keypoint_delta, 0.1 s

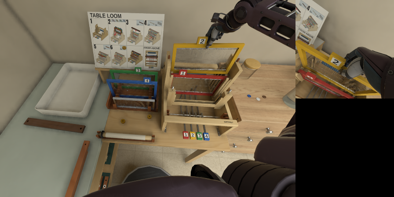R 264 329 514, -17 99 -1, 12 3 99, 7, tips 12 27 104, 20 46 105, 4 47 105, -8 33 50, -18 33 45. Base. Head -10 56. Camera 1487, 0 83 56, 100 0 0

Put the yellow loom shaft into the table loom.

R512491497488497510486496496t502515495i499493497m501494497r500501498l500500499 B500500500
